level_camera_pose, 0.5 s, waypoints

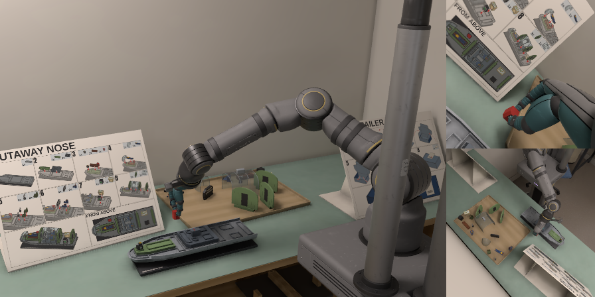R -116 630 1216, 1 100 0, -49 0 87, 3, tips 13 28 104, 13 49 106, 6 37 55. Base. Camera 710, 1 34 94, 100 -2 0
R471657554501600500451500587003t500500500i500500500m500500500 B500500500

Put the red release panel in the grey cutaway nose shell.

R463658533500600500456500590000t501511497i502488496m500500498
